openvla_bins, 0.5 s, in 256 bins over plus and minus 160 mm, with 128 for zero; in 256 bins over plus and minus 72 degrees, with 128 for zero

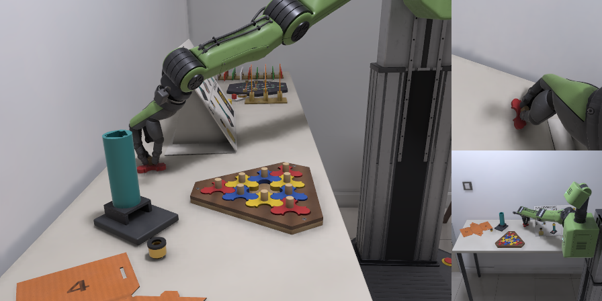R -168 17 885, 6 94 34, -88 -11 46, 6, tips 15 36 124, 24 56 126, 7 57 125, -10 40 62. Base. Camera 344, -4 -94 -35

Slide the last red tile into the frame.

126 97 116 131 134 130 0 128 128 128 128 128 127 128 128 128 128 129 126 128 128 128
